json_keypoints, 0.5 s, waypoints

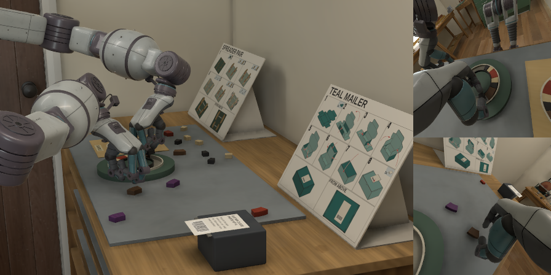R 593 -86 933, 1 0 -100, 68 -73 0, 13, tips 24 34 133, 26 82 136, 9 54 92. L 658 161 937, 8 9 -99, 71 69 12, 7, tips 24 -37 133, 27 -74 136, 9 -55 81. Base. Camera 610 -1756 1506, 11 96 -27, 99 -12 -2
{"right": {"points": [592.1, -86.3, 1053.0, 581.3, -73.5, 933.0, 604.2, -98.0, 933.0], "thumb": [24.0, 34.4, 133.4], "index": [25.6, 82.4, 135.6], "middle": [8.7, 54.1, 92.5]}, "left": {"points": [648.0, 150.9, 1056.5, 667.7, 170.8, 939.0, 648.3, 151.9, 935.8], "thumb": [23.9, -37.0, 133.1], "index": [27.0, -74.0, 135.5], "middle": [8.7, -55.3, 80.7]}, "base": [0.0, 0.0, 0.000]}

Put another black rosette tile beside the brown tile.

{"right": {"points": [597.8, -83.4, 1046.6, 587.0, -70.6, 926.6, 609.8, -95.1, 926.6], "thumb": [24.1, 34.0, 133.4], "index": [25.6, 81.9, 135.5], "middle": [8.7, 54.2, 92.2]}, "left": {"points": [649.7, 151.4, 1053.1, 666.5, 168.6, 935.1, 653.4, 153.7, 932.8], "thumb": [24.2, -40.7, 131.6], "index": [27.6, -70.3, 134.0], "middle": [8.7, -54.8, 81.3]}}
